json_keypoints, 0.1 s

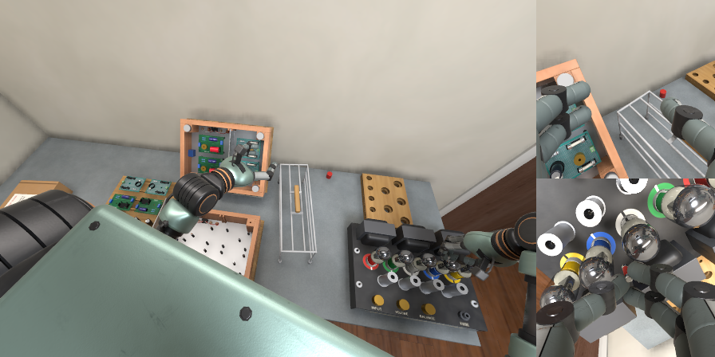R 469 -337 1011, 11 6 -99, 26 96 8, 0, tips 0 -6 145, 12 10 147, -12 5 145. L 471 219 1121, 90 -20 -38, -25 -96 -10, 59, tips 0 39 146, 12 -37 147, -12 -37 147. Base. Camera 116 30 1609, 50 24 -83, 43 -90 0
{"right": {"points": [456.0, -344.4, 1130.1, 466.5, -347.1, 1010.2, 471.7, -327.9, 1011.9], "thumb": [0.0, -5.6, 145.1], "index": [11.5, 9.8, 146.7], "middle": [-11.5, 5.0, 145.2]}, "left": {"points": [362.6, 242.6, 1166.2, 461.2, 180.9, 1117.0, 481.1, 257.1, 1124.9], "thumb": [0.0, 38.8, 145.5], "index": [11.5, -37.5, 146.9], "middle": [-11.5, -37.5, 146.9]}, "base": [0.0, 0.0, 0.000]}

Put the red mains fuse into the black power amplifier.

{"right": {"points": [420.8, -387.9, 1117.7, 425.8, -392.5, 997.5, 429.4, -372.9, 998.5], "thumb": [0.0, -1.3, 143.2], "index": [11.5, 4.1, 144.7], "middle": [-11.5, 4.4, 144.7]}, "left": {"points": [362.6, 242.4, 1166.1, 461.3, 180.7, 1116.9, 481.1, 257.2, 1124.9], "thumb": [0.0, 38.8, 146.2], "index": [11.5, -37.8, 146.9], "middle": [-11.5, -37.8, 146.9]}}
